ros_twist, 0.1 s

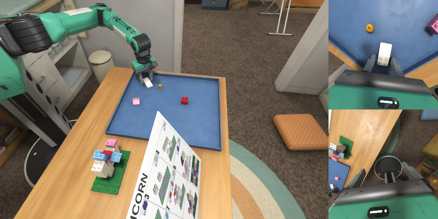R 498 11 1102, 0 0 -100, 0 -100 0, 110. L 191 628 806, -1 0 -100, 0 -100 0, 46. Base. Camera 865 385 1398, -57 29 -77, 49 87 -3

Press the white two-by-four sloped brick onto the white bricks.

right_twist: {linear: {x: 0.000, y: 0.000, z: 0.000}, angular: {x: 0.00, y: 0.00, z: 0.00}}
right_gripper: {position: 0.110}
left_twist: {linear: {x: 0.000, y: 0.000, z: 0.000}, angular: {x: 0.00, y: 0.00, z: 0.00}}
left_gripper: {position: 0.046}
cmd_vel: {linear: {x: 0.000, y: 0.000}, angular: {z: 0.00}}
